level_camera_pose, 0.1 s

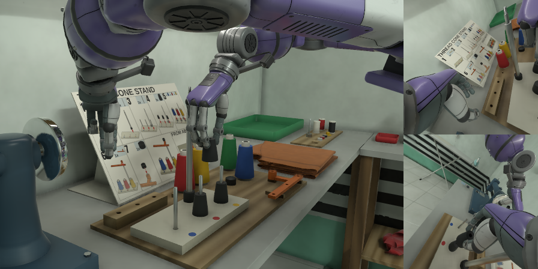R 18 170 729, 1 100 0, -69 1 -73, 19, tips 16 28 125, 23 63 125, 6 62 126, -11 43 57. L -178 179 684, 0 100 0, 26 0 -96, 35, tips 15 -22 124, 24 -72 125, 6 -72 125, -10 -40 66. Base. Camera 360, 0 21 98, 100 -1 0
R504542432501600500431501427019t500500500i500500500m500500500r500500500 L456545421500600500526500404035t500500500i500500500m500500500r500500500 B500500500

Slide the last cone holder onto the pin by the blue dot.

R494542422500600501424500435004t500509498i500498499m500494498 Lr500500501
